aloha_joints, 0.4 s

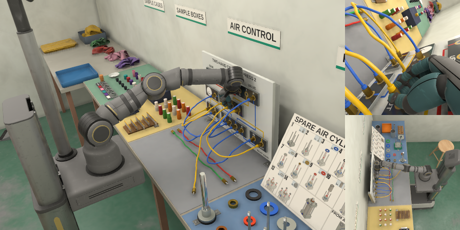R joints -7 66 -44 43 -100 -86 57, 641 23 186, 27 1 -96, -3 100 0, 7, tips 16 31 104, 20 51 106, 4 51 104. Torso joints 581. Base. Camera -85 -1079 881, 34 81 -48, 89 -44 -12
[-0.127, 1.143, -0.771, 0.746, -1.750, -1.498, 1.003, 0.09, 0.016, 0.031, 0.104, 0.020, 0.051, 0.106, 0.004, 0.051, 0.104, 0.581, 0.000, 0.000, 0.000]

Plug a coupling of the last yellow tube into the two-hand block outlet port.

[-0.147, 1.123, -0.776, 0.795, -1.753, -1.484, 0.984, 0.15, 0.016, 0.028, 0.104, 0.020, 0.054, 0.106, 0.004, 0.054, 0.105, 0.581, 0.000, 0.000, 0.000]
